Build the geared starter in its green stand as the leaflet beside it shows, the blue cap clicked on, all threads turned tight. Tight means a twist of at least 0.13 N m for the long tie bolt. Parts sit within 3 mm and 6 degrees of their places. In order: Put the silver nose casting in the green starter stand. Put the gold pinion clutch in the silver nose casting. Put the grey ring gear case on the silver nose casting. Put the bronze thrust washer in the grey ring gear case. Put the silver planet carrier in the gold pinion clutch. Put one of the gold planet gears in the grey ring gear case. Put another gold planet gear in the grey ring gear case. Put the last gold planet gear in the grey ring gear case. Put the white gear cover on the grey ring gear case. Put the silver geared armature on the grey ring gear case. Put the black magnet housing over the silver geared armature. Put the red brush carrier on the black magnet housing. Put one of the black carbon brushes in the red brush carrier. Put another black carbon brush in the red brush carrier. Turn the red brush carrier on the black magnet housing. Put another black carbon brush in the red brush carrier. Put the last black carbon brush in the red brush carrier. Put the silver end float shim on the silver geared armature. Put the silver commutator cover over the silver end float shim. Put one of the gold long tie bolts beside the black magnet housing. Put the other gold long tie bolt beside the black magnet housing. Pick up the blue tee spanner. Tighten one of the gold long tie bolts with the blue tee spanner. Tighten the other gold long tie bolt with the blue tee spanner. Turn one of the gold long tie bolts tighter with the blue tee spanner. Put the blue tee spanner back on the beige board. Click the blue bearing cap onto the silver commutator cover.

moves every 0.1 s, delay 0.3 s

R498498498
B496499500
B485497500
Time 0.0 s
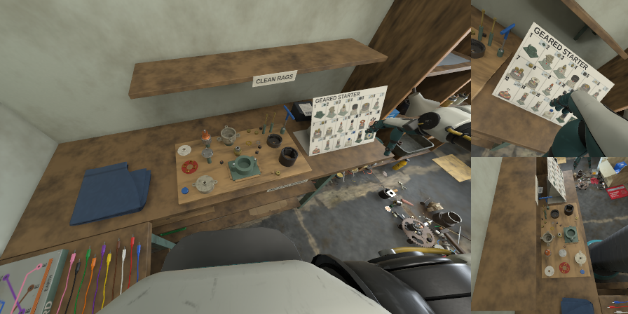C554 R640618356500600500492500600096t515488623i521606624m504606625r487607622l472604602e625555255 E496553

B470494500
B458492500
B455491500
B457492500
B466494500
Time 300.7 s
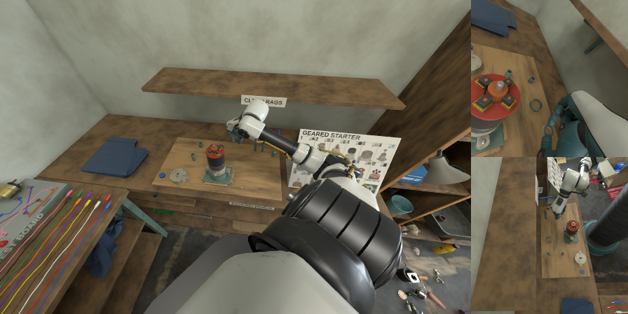C550 R496626385501600500436500577009t518527607i518559609m507544565r490542558l478540553e573600318 E457549

R469507477
R480517485
R492512493
hold
hold
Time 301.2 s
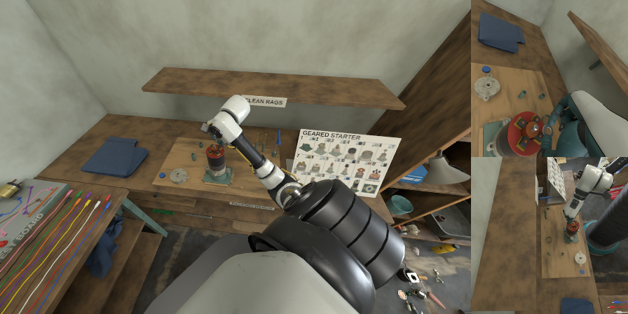C550 R478619371500600500436500577009t518527607i518559609m507544565r490542558l478540553e537623309 E457549

R499499499
hold
hold
R499499500501500501500
R499500502502500503500
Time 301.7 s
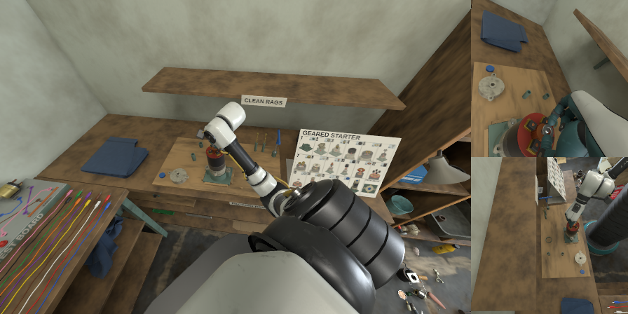C550 R477621370501600500436500577009t518527607i518559609m507544565r490542558l478540553e535624308 E457549

R499503502t499501499i501494497l500501499
R499505500
R499506499
R499506499
R499504499
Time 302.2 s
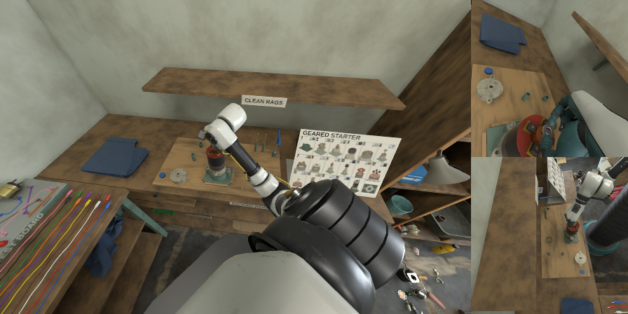C550 R477622371498600502436498577009t518527607i518558608m507544565r490542558l478541553e537624308 E457549

hold
hold
hold
Rt500501499i501497498
Rt500501500i500499500
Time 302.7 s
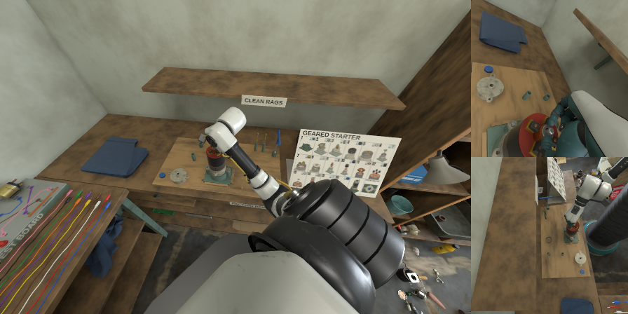C550 R477625371498600502436497577009t517527607i518558608m507544565r490542558l478541552e538625306 E457549

Rt500498500i500502500
Rt499496500i499504500
Rt499494500i498510500m500500502r500499502l500499501
Rt500500499i499509500m500499505l500500503
Rt501503499m500500506r500497504l500500503
Rm500500506r500498504l500499503
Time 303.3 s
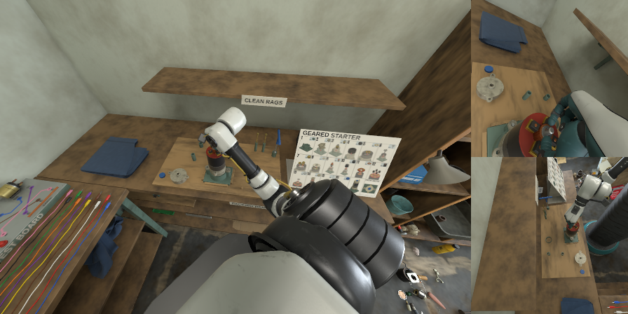C550 R477625371498600502436498577012t517525607i518560608m507544565r490542558l478541552e538625306 E457549

R499493499t500502500i500500499m500500504l500500503
R499482499m500500503r500500502l500500502
R499478499r500501503l501499503
R500484499
hold
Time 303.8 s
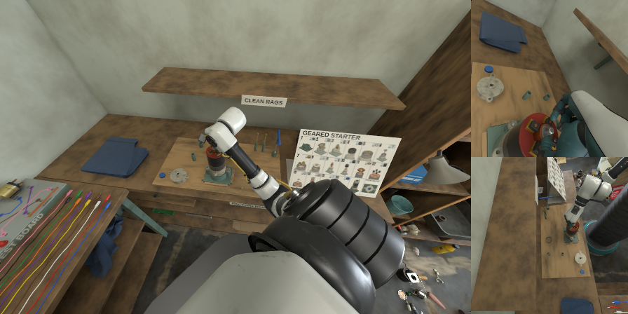C550 R477624371498600501436498577015t517526606i517568608m507544573r490539563l478540557e537624307 E457549

hold
hold
Rt500499501i500501502m500500501
Rt501495508i499508510m499500510
Rt502482516i501521517m498511532
Rt501471516i505531514m499540547
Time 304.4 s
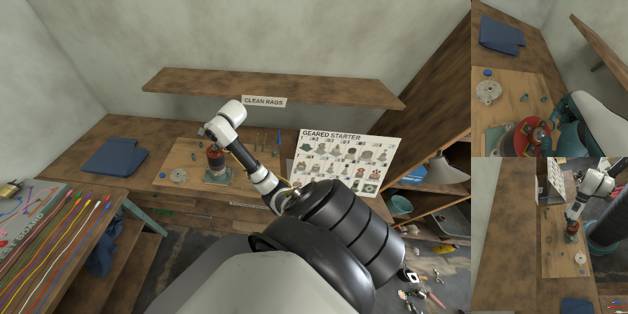C550 R477619371498600502436498577015t517526606i517568607m507544574r490540566l479539559e537623310 E457549

Rt499470508i504525506m500554537
Rt497480500i505511500m502548517
Rt497491498i503505499m501527502
hold
hold
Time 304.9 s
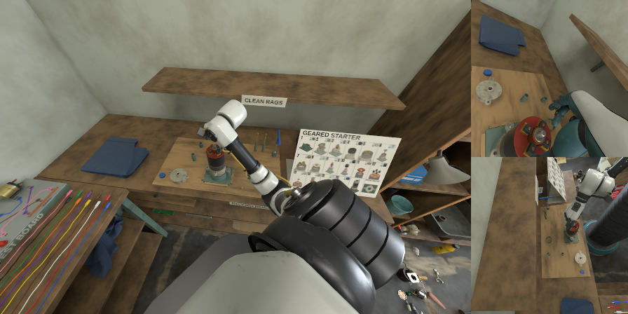C550 R477619371498600502436498577087t518494625i521603625m505588625r490540566l479539559e537623310 E457549

hold
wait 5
R479501492500488500500t500502501i501499500m500497500
R460505486500476500500
R448508483500470500500
R449511485500469499500i500503499
